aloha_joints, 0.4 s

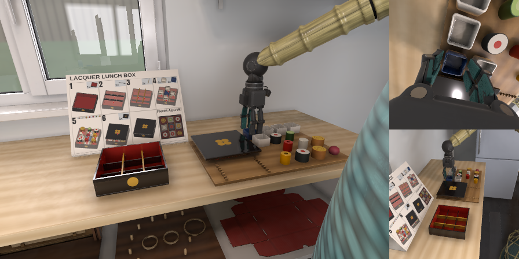R joints 126 20 44 94 -53 -62 132, 789 -67 55, -1 0 -100, -99 -14 1, 57. Torso joints 525. Base. Camera 29 233 356, 93 -10 -36, -11 -99 -3
[2.202, 0.353, 0.767, 1.632, -0.926, -1.081, 2.297, 0.51, 0.525, 0.000, 0.000, 0.000]

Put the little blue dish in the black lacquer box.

[2.199, 0.352, 0.763, 1.634, -0.929, -1.074, 2.297, 0.40, 0.525, 0.000, 0.000, 0.000]
